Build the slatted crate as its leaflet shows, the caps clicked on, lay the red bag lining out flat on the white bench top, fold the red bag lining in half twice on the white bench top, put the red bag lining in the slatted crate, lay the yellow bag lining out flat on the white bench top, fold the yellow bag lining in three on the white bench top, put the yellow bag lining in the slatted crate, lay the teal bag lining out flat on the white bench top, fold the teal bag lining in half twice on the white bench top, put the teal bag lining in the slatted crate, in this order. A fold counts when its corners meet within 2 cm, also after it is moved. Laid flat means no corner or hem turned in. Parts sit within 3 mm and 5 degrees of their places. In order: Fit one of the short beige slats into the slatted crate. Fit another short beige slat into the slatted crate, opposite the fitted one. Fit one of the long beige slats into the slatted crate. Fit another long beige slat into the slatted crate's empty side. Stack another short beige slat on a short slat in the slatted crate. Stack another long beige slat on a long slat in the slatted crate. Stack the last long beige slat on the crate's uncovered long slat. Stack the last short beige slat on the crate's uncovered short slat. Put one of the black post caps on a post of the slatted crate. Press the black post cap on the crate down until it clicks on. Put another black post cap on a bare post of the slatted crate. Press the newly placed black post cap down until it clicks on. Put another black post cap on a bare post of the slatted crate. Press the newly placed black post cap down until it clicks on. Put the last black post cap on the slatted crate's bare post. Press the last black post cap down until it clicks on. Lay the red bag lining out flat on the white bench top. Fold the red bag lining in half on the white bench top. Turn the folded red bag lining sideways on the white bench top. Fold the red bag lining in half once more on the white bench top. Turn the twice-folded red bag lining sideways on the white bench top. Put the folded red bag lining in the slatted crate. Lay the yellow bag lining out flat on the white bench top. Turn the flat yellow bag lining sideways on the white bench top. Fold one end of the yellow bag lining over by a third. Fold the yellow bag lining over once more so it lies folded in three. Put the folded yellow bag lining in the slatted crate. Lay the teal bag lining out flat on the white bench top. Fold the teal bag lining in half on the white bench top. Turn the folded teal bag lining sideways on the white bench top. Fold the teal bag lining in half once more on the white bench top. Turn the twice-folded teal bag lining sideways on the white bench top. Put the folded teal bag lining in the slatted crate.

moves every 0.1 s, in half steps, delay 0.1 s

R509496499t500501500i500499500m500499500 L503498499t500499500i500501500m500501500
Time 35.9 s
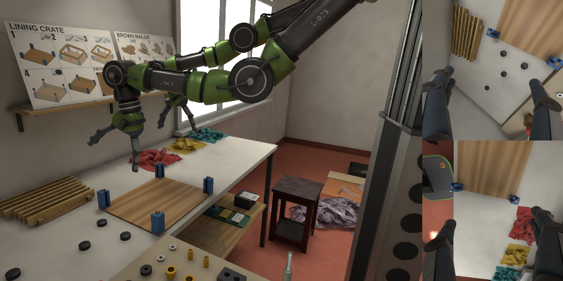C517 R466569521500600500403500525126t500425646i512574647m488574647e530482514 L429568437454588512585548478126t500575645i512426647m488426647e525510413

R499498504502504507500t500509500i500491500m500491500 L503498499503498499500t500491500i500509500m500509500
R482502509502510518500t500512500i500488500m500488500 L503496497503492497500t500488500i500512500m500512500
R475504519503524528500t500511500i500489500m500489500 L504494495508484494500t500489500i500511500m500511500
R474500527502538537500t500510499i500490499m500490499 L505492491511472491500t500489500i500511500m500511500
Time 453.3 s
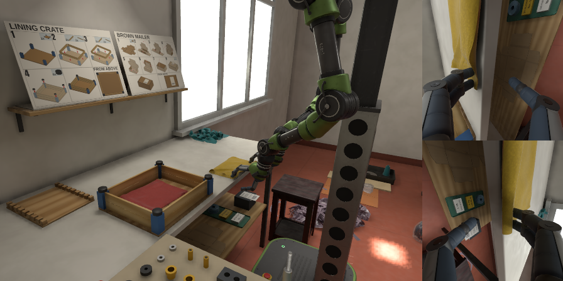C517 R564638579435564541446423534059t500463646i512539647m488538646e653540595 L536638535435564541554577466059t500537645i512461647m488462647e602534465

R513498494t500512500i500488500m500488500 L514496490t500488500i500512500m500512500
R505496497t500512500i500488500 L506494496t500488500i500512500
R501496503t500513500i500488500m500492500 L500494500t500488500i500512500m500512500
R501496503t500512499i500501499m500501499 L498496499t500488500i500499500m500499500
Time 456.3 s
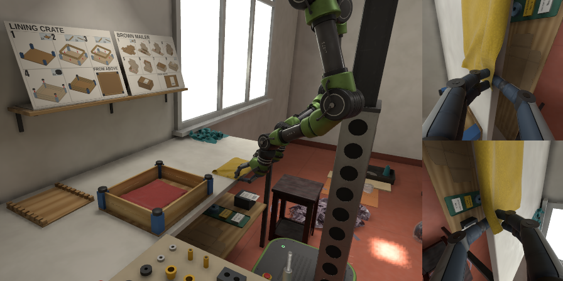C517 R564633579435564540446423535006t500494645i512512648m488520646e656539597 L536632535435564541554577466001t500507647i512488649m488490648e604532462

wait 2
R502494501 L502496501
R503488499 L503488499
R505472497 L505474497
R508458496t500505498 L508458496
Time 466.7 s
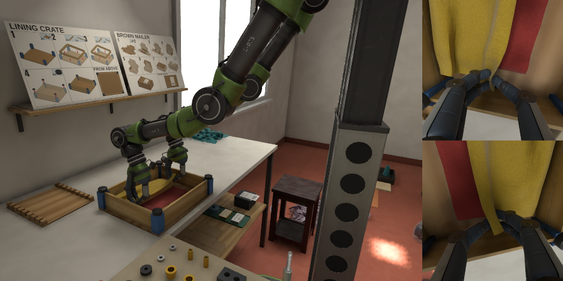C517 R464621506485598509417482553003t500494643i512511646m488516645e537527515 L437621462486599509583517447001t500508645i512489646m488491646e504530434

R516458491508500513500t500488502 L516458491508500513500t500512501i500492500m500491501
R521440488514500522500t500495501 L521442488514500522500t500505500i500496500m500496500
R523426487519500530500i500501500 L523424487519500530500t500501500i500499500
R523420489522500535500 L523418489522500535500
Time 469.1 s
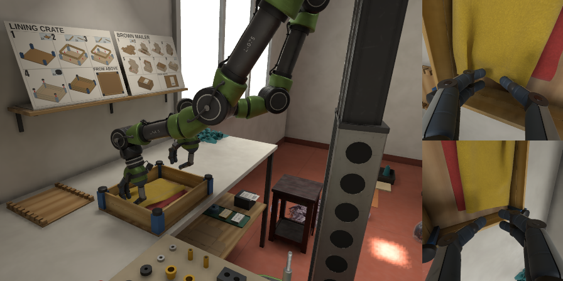C517 R468603503460588525425453547021t500480646i512518646m488519647e562538514 L430624465474595516581531450024t500521646i512480647m488480646e503529434

hold
L502502501
hold
hold
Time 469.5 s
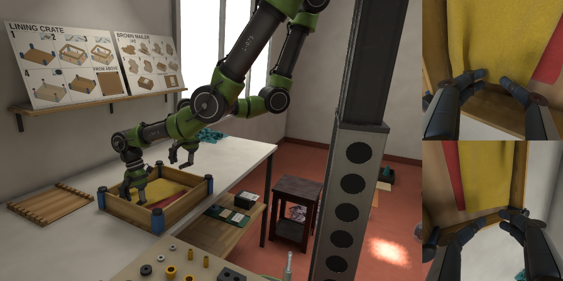C517 R468603503460588525425453547021t500480646i512518646m488519647e562538514 L430626466474595516581531450024t500521645i512480647m488480646e501528435

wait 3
L503500499
L508500496
L518500491
L525500487
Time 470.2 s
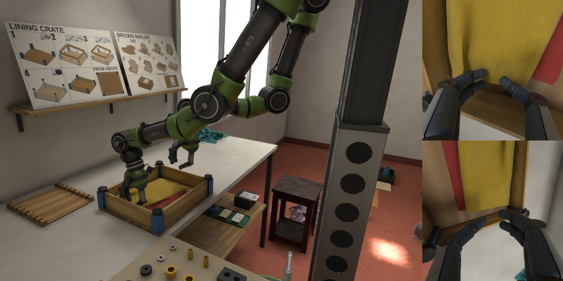C517 R468603503460588525425453547021t500480646i512518646m488519647e562538514 L430626465474595516581531450024t500521645i512480647m488480646e502528435

L531500483
L531498483
L529498484
L520498490
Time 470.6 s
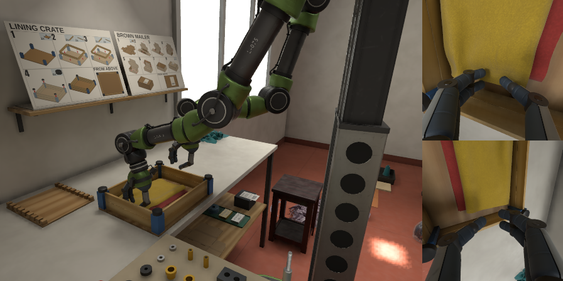C517 R468603503460588525425453547021t500480646i512518646m488519647e562538514 L435626463474595516581531450024t500521645i512480647m488480646e509532431

hold
hold
hold
hold
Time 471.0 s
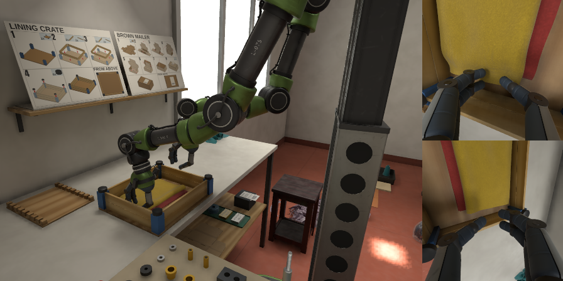C517 R468603503460588525425453547021t500480646i512518646m488519647e562538514 L436626462474595516581531450024t500521645i512480647m488480646e510533431

hold
L502492501
L502484501
L502460501
L500436500
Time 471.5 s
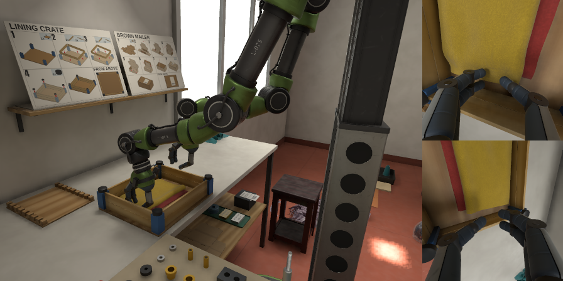C517 R468603503460588525425453547021t500480646i512518646m488519647e562538514 L436625462474595516581531450024t500521645i512480647m488480646e511533431

L499412497502502501500
L494398492504500499500
L479404476513500498500
L462424457524498498500
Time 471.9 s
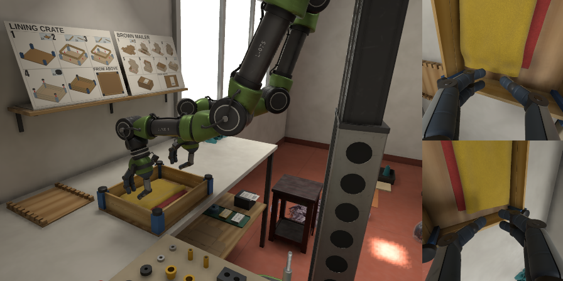C517 R468603503460588525425453547021t500480646i512518646m488519647e562538514 L435611461474595518581532450024t500521645i512480647m488480646e514535429

L440454435537496496500
L424476419548494495500
L418490411552494497500
L421494414550496496500
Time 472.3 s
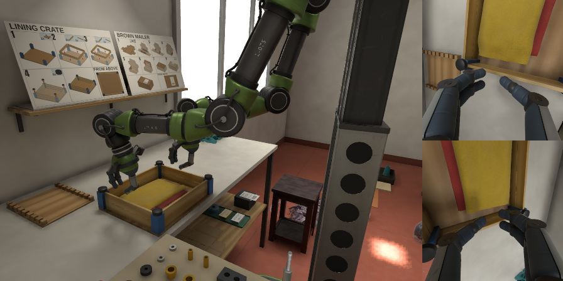C517 R468603503460588525425453547021t500480646i512518646m488519647e562538514 L424603450476588540583540461024t500521645i512480647m488480646e507533422

L437496430539496496500
L455496451528498499500
L477496473
L493496489506500500500
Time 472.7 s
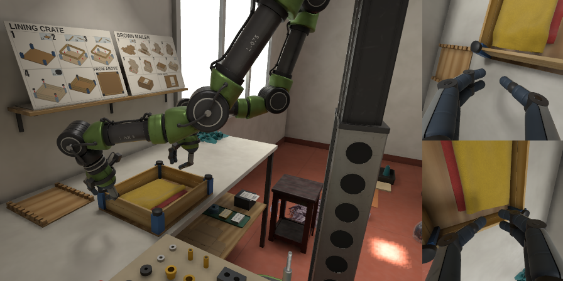C517 R468603503460588525425453547021t500480646i512518646m488519647e562538514 L415603440477579556584546470024t500521645i512480647m488480646e497528415

hold
hold
hold
hold
R505498516494500504500 L516498510492500504500
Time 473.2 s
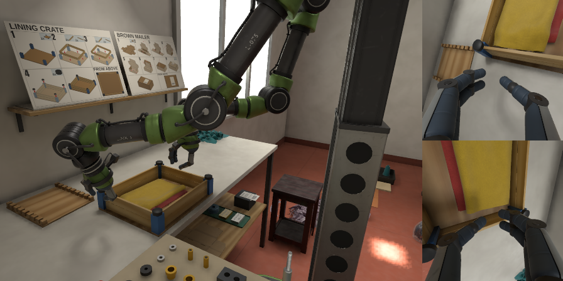C517 R468603503460588525425453547021t500480646i512518646m488519647e562538514 L414603440477579557584546471024t500521645i512480647m488480646e496528415

R508500539489500509500 L533496522487500508500
R515500573477500518500 L562492542474500514500
R520500602468502525500 L588488559464500519500
R524500622462502531500 L603486569456500523500
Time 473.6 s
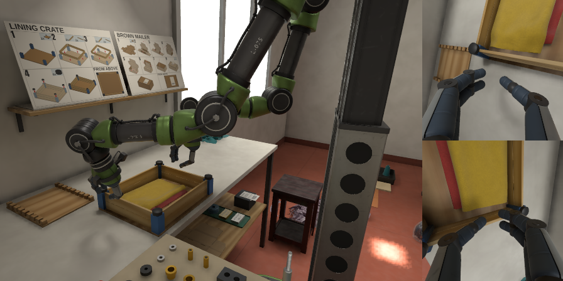C517 R470603512454587516429453552021t500480646i512518646m488519647e570539517 L422602445472584547581547465024t500521645i512480647m488480646e509534419

R525498627462502531500 L605484570456500523500
R521498606468500527500 L588486557464500519500
R513498579476500519500 L566490543474500514500
R506500544485500512500 L537496523484500509500
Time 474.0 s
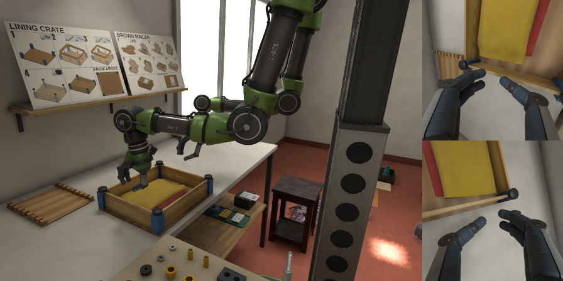C517 R473603530441580499436454562021t500480646i512518646m488519647e578540520 L437600455462588528576547455024t500521645i512480647m488480646e527539422

L518498510
hold
hold
hold
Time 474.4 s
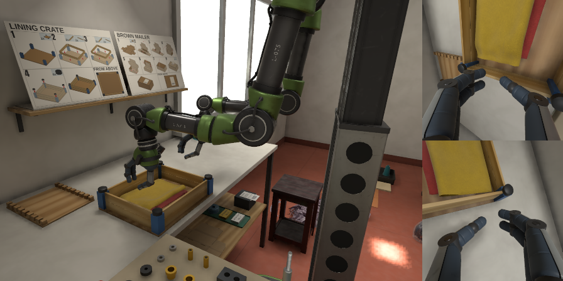C517 R473603533439579496437454563021t500480646i512518646m488519647e578540521 L439600456460588525575547453024t500521645i512480647m488480646e529539421

R501496504499504497500t500498500i500502500m500501500 L503498505501496496500
R496492511496510494500 L500496513502490494500
R488488521489518490500t500499500 L497490527505480491500
R481482532484526486500 L497486541507470485500
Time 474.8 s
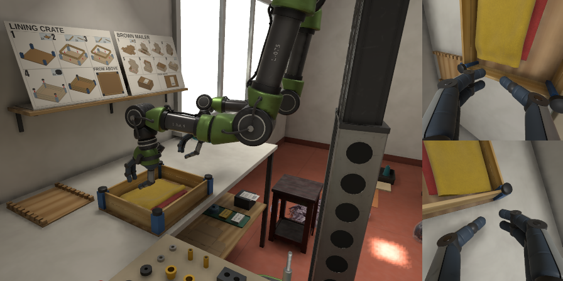C517 R472602534440580497439456566024t500479646i512520647m488519647e578540521 L439600457461589524577546456024t500521645i512480647m488480646e529539422

R474476546477538482500 L495482558511456480500
R466470556472548476500 L493478570512446477500
R461464565471556473500 L494474580513438475500
R459462571472562471500 L494470587513432473500
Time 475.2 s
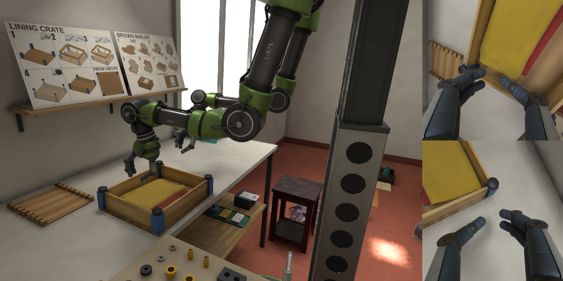C517 R467598543450587499454475585024t500479646i512520647m488519647e567539526 L437597468466592519591537483024t500521645i512480647m488480646e520537427

R458460572472566469500 L493468590512428472500
R458460572474568470500 L493468590512426472500
R458460572479570470500 L493470590509426473500
R456460574481570470500 L493470589508426475500
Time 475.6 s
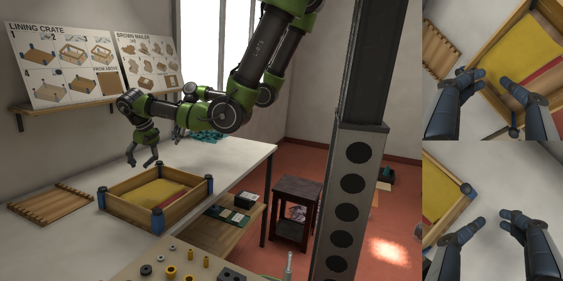C517 R460592555466594501487494599024t500479646i512520647m488520647e555534534 L436592483474596512594523524024t500521645i512480647m488480646e512533433

R456460574484572471500 L493470589505424479500
R457460572488572473500 L493470589505424480500
R457460572490574473500 L493470590502424482500
R457460572494574473500 L493470590502424482500
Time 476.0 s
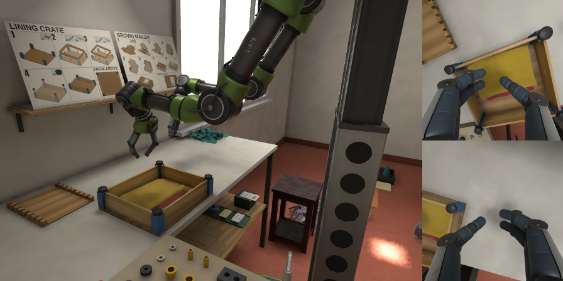C517 R454587566481598504522501598024t500479646i512520647m488520647e546529539 L435588496481598505580513558024t500521645i512480647m488480646e507530438

R457460572496574473500 L493470590501422484500
R459460571500572475500 L493470589499422485500
R462464563503564478500 L495470589498422487500
R469468555505556480500 L495470589496424488500
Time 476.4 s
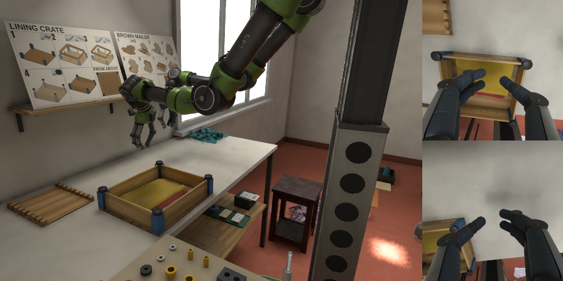C517 R446580579500600506563495578024t500479646i512520647m488520647e533519548 L433583513491600497544507589024t500521645i512480647m488480646e501524448

R476474540505544485500 L494470587494424492500
R483480530505534491500 L493470584492428493500
R490488518504520495500 L494474574493438496500
R495492509 L496478560495448496500
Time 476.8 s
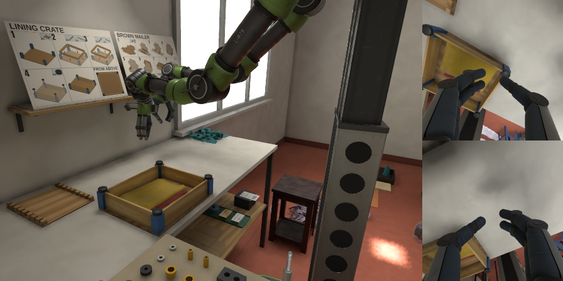C517 R443577585509599507577489563024t500479646i512520647m488520647e528514550 L432579525498600491510509599024t500521645i512480647m488480646e499519455

R499496502503504499500 L498484542497462497500
L499488527496474499500
L500492513498486499500
hold
